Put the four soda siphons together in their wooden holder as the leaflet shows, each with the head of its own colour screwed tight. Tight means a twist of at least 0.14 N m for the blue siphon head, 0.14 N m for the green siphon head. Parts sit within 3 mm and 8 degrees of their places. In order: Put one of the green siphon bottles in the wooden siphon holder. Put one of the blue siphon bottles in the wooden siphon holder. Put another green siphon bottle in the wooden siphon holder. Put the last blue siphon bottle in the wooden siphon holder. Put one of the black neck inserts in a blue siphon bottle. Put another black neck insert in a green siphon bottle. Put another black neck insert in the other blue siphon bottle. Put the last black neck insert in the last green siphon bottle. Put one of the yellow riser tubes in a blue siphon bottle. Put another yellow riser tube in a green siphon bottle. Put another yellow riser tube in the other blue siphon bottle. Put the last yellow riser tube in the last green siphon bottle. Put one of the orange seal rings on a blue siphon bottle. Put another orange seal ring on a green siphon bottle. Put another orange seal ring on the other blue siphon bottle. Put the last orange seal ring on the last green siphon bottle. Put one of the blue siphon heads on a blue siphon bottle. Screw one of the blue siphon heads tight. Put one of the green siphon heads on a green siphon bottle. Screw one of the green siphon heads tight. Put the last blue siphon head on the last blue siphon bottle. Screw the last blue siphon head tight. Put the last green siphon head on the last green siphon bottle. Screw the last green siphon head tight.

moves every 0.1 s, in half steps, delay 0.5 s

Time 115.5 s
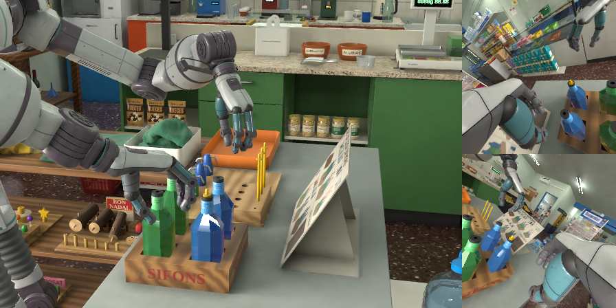C518 R467620529530595513587468538050t522523653i530593654m506593654e347516462 L500613616500600501445499584031t521468653i534417655m509416655e434596730

L536528596500500500500
L533534590
L527540569500500500500
L518546547
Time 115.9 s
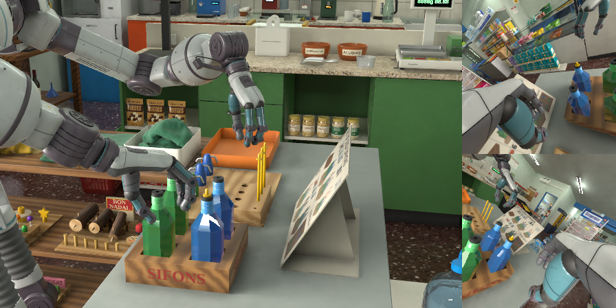C518 R467620529530595513587468538050t522523653i530593654m506593654e347516462 L508616637500600501445499584031t521468653i534417655m509416655e428595743

L509540523
L503528507
L500514500
hold
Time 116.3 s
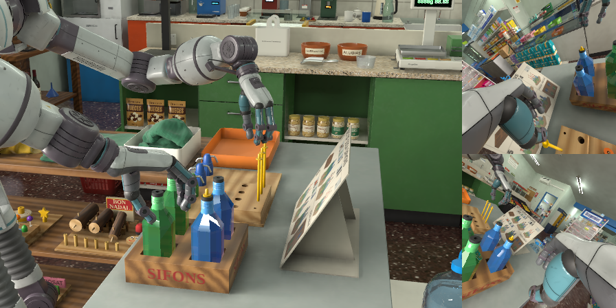C518 R467620529530595513587468538050t522523653i530593654m506593654e347516462 L515621657500600500445500584031t521468653i534417655m509416655e421595752

hold
hold
L500522500
L500542500
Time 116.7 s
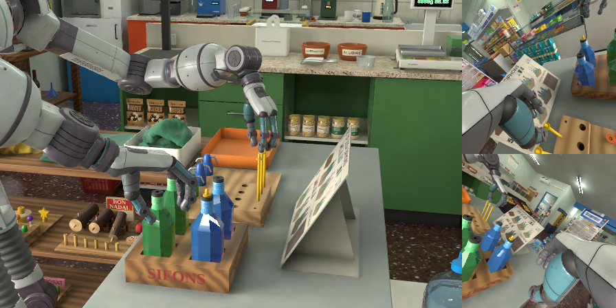C518 R467620529530595513587468538050t522523653i530593654m506593654e347516462 L518629663500600500445500583031t521468653i534417655m509416655e418597753

L500548500e491512499
L503534499
L502516501
L498510499
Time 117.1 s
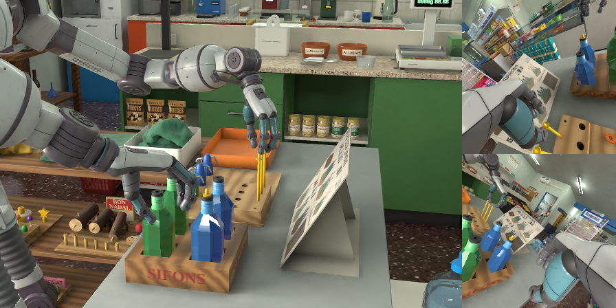C518 R467620529530595513587468538050t522523653i530593654m506593654e347516462 L518630663500600500445500583031t521468653i534417655m509416655e418597753

hold
hold
Lt500499501i500503500m500502500
Lt500496501i500507500m500505500
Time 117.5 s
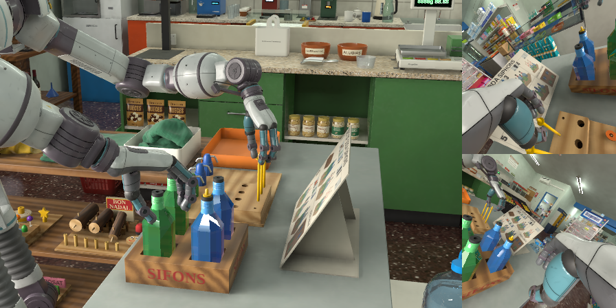C518 R467620529530595513587468538050t522523653i530593654m506593654e347516462 L518639663500600500445500583031t521468653i534417655m509416655e417599753

Lt500495501m500505500
Lt500494500i500507500m500506500
Lt500494500i500507500m500506500
Lt500494500i500507500m500506500
Lt500494499i500507499m500506499
Lt500499499i499502499m500506499
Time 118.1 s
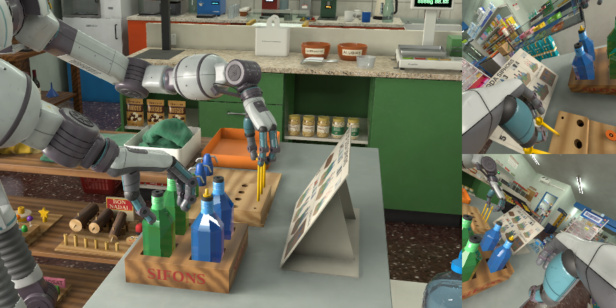C518 R467620529530595513587468538050t522523653i530593654m506593654e347516462 L518639663500600500445500583027t521467654i534420655m509419655e417600753

Lt500495498i499503499m500501499
Lt500493498i499503499
L500496500
L500482500t501494499
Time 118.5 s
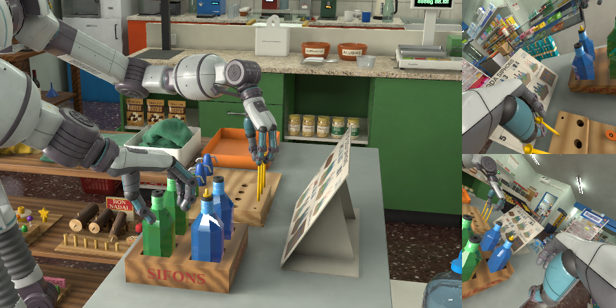C518 R467620529530595513587468538050t522523653i530593654m506593654e347516462 L518639663500600500445500583012t521460654i534428656m509426655e417600753

L500462500m500502499
L500446500
L498436496
L487424482
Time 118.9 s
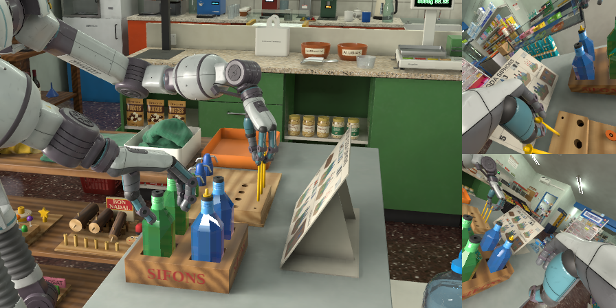C518 R467620529530595513587468538050t522523653i530593654m506593654e347516462 L518639663500600500445500583010t521459653i534430655m509428654e417600753

L475416465
L462416447
L454422438
L449426432
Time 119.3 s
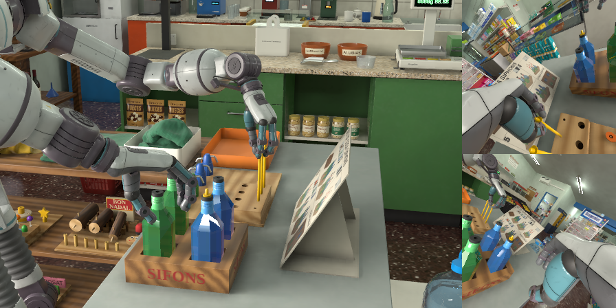C518 R467620529530595513587468538050t522523653i530593654m506593654e347516462 L518633663500600500445500583010t521459653i534430655m509427654e418597753

L448428429
L446432428
L446434425e533478471
L444440424e535478468
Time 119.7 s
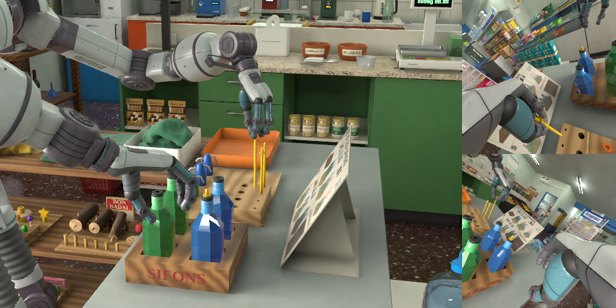C518 R467620529530595513587468538050t522523653i530593654m506593654e347516462 L513616657500600500445500583010t521459653i534430655m509427654e421593753

L444442421498500499500
L440448419
L440450416
L438456415
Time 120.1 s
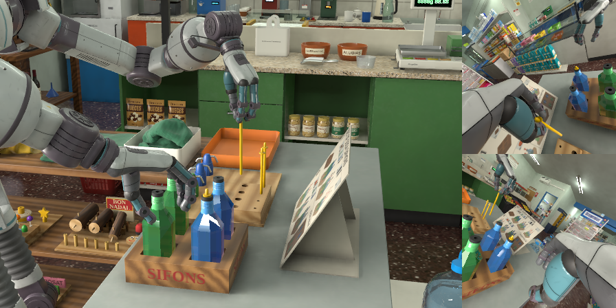C518 R467620529530595513587468538050t522523653i530593654m506593654e347516462 L502601642500600500445500583010t521459653i534430655m509427654e427589749

L438462415
L437466412
L434472410
L434480410
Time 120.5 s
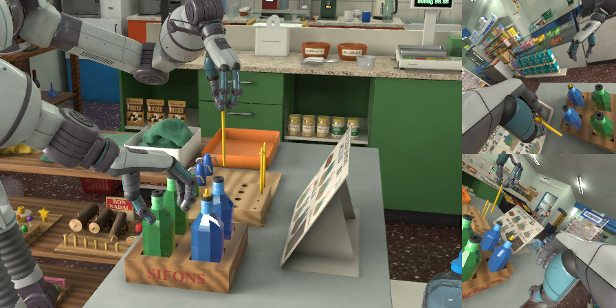C518 R467620529530595513587468538050t522523653i530593654m506593654e347516462 L490589626501600500445501583010t521459653i534430655m509427654e434585741

L434486410
L434496410498502499500
L436504414
L448520429
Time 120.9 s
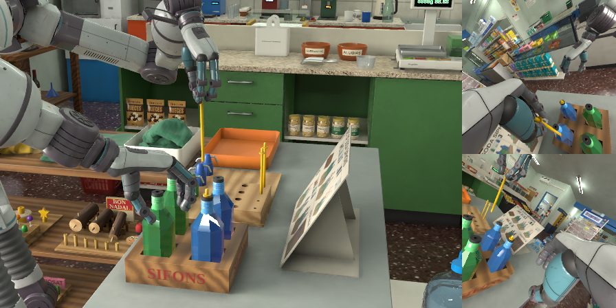C518 R467620529530595512587468538050t522523653i530593654m506593654e347516462 L477580608501600500445501583010t521459653i534430655m509427654e442582727

L462532447
L480536473
L492528490
L500516500
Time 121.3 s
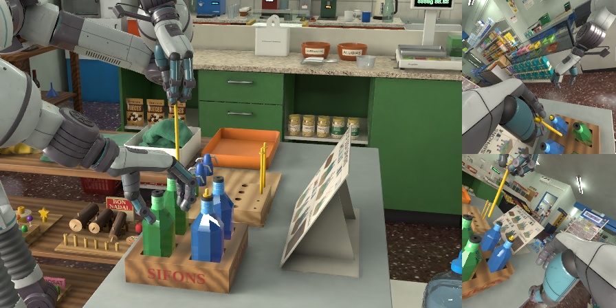C518 R467620529530595512587468538050t522523653i530593654m506593654e347516462 L463577589501600500445501584010t521459653i534430655m509427654e448580711

hold
hold
L498500499
hold
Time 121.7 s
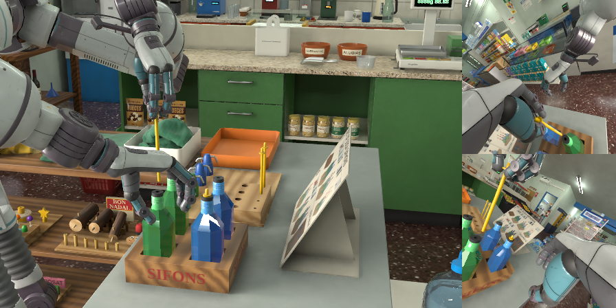C518 R467620529530595513587468538050t522523653i530593654m506593654e347516462 L455583578501600500445501584010t521459653i534430655m509427654e449583701

hold
L495504508
L491508513
L492512512
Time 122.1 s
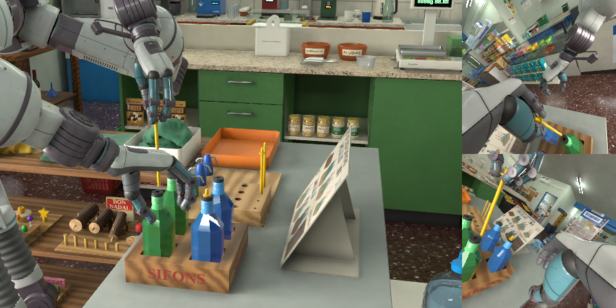C518 R467620529530595513587468538050t522523653i530593654m506593654e347516462 L455585578501600499445502584010t521459654i534430655m509427654e448585701

L497512505
L500514500
L501514498
L501516498
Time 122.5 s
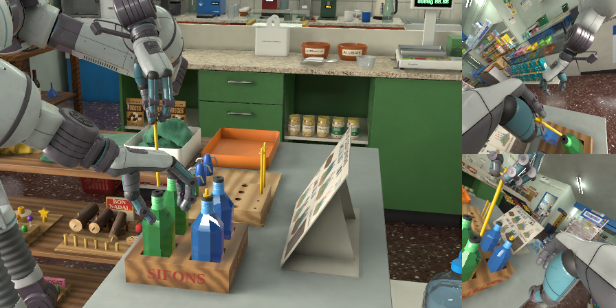C518 R467620529530595513587468538050t522523653i530593654m506593654e347516462 L454585578501600499445501584010t521459654i534430655m509427654e448585702

L500516500
L500516500
L500514500
L500510500
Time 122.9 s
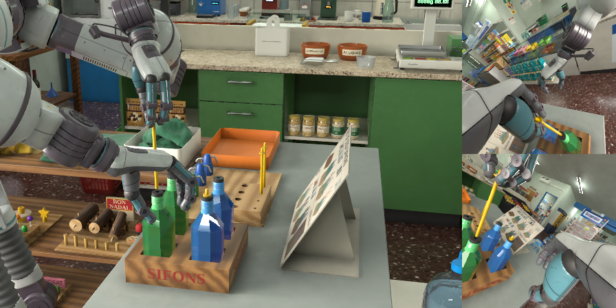C518 R467620529530595513587468538050t522523653i530593654m506593654e347516462 L453588580501600499445502584010t521459653i534430655m509427654e447587703

hold
hold
hold
L504516493506500502500
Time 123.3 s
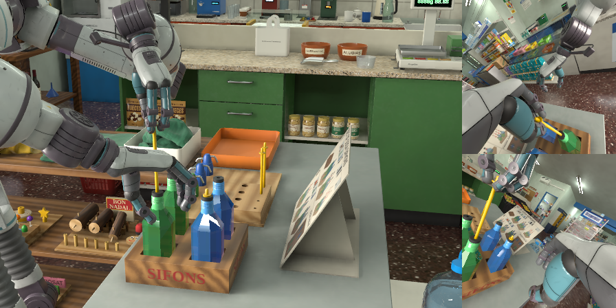C518 R467620529530595513587468538050t522523653i530593654m506593654e347516462 L454591580501600499445501584010t521459654i534430655m509427654e446589704

L507536485510498504500
L506558487e495512492
L503574495502500501500
L502588501
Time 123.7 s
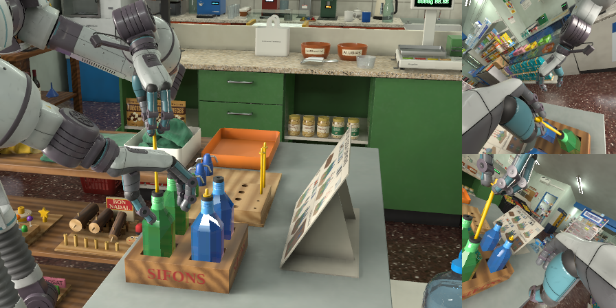C518 R467620529530595513587468538050t522523653i530593654m506593654e347516462 L454592579501600499445502584010t521459654i534430655m509427654e446590704

L499594502
L499590502
L499582502
L500560500
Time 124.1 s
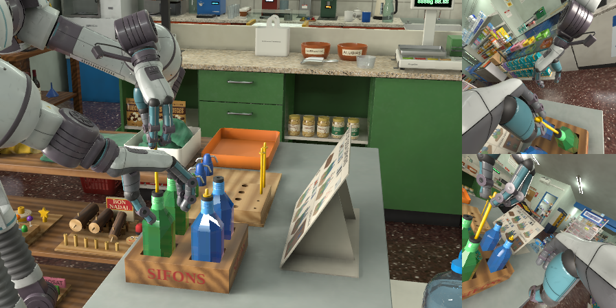C518 R467621529530595513587468538050t522523653i530593654m506593654e347516462 L454601577500600504445497583010t521459654i534430655m509427654e445591702

L501540498
L500518500
hold
L500500500
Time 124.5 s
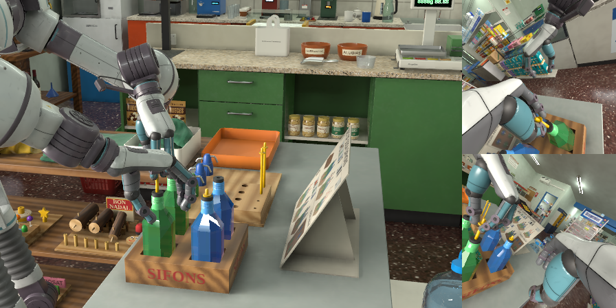C518 R467620530530595512587468538050t522523653i530593654m506593654e347516462 L454620578499600504445497584010t521459654i534430655m509427654e440600706

hold
Lt501496499m500501500
Lt500499500i500501500
Lt500501500i500499500m500499500
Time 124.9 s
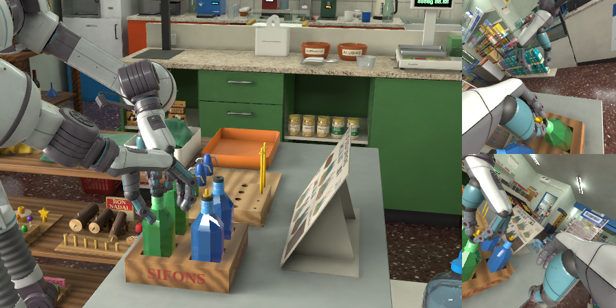C518 R467620529530595513587468538050t522523653i530593654m506593654e347516462 L454627578499600503445497584010t521459654i534430655m509427654e436605708

hold
Lt500501500i500499500m500498500
Li500499500
Lt500503500i500497500m500496500
Lt500506500i500492500m500493500
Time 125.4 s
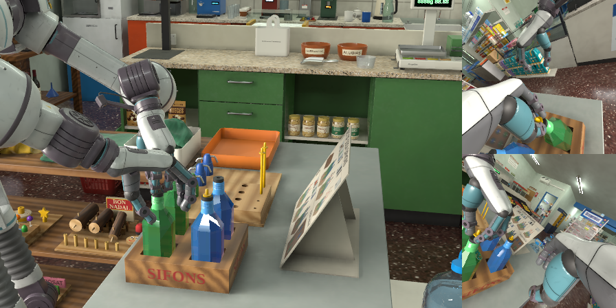C518 R467620529530595513587468538050t522523653i530593654m506593654e347516462 L454627578499600503445497584010t521459654i534430655m509427654e436605708

Lt500508499i500489499m500491500
Lt500504499m500495500
hold
hold
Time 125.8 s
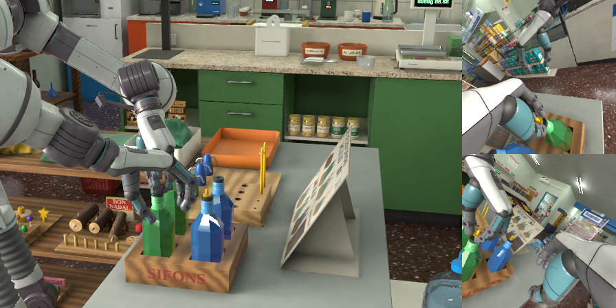C518 R467620529530595513587468538050t522523653i530593654m506593654e347516462 L454627578500600503445497584013t521461654i534428655m509426654e436605708

L500496500
L500480500
L502460504
L513446520
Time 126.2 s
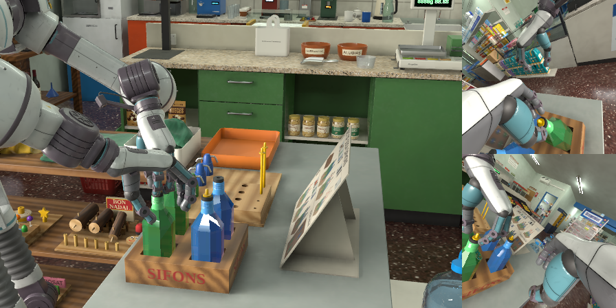C518 R467620529530595513587468538050t522523653i530593654m506593654e347516462 L454627578500600503445497584030t521468653i534418654m509417654e436605708

L526442541e516462531
L545452567e507462559
L557468586e495470578
L563482598
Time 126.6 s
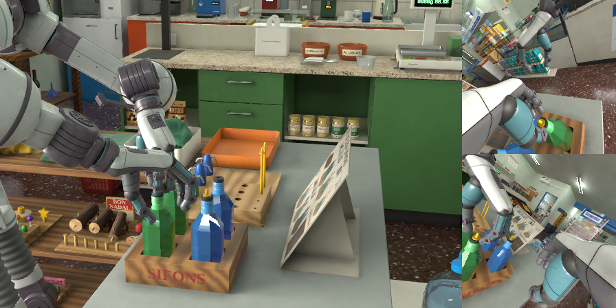C518 R467620529530595513587468538050t522523653i530593654m506593654e347516462 L454626578500600503445497584030t521467653i534416654m509417654e437604708

L563486598
L565490596498500499500
L565496596
L565498596
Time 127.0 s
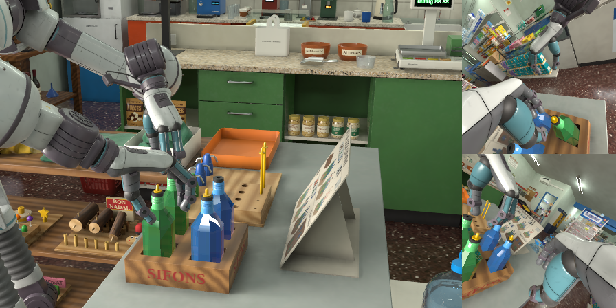C518 R467620529530595513587468538050t522523653i530593654m506593654e346516462 L460615585500600503445497584030t521467653i534416654m509417654e439597714

L565500596
L563504598499500502500
L565508599
L563510598
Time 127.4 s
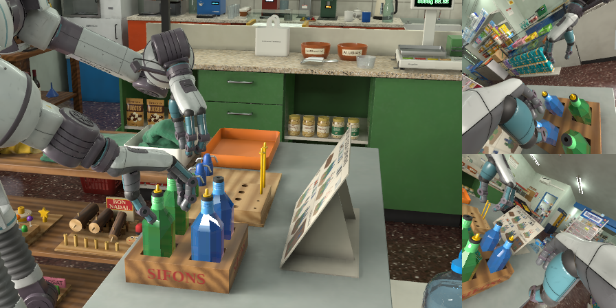C518 R467620529530595513587468538050t522523653i530593654m506593654e347516462 L473611605500600503445498584030t521467653i534416654m509417654e435593731

L565512596e472482548
L563516595e474484545
L565518596498498499500e475488539
L563524595
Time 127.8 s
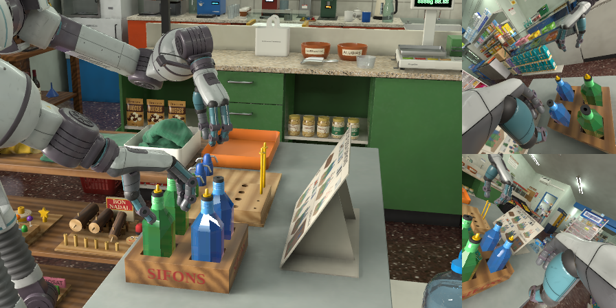C518 R467620529530595513587468538050t522523653i530593654m506593654e346516462 L486611625500600502445499584030t521467653i534416654m509417654e429590746

L563524595
L561528591
L557534589
L546540572
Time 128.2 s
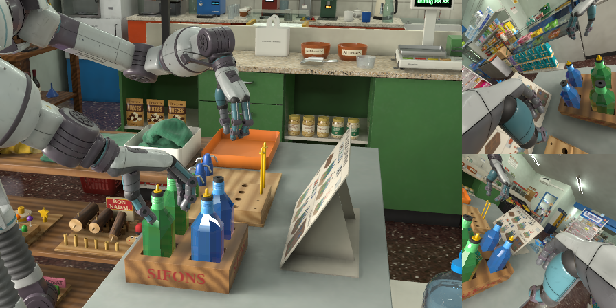C518 R467620529530595513587468538050t522523653i530593654m506593654e346516462 L500614645500600501445499584030t521467653i534416654m509417654e423587756

L533546552498500499500
L519542526
L508532510
L502516501
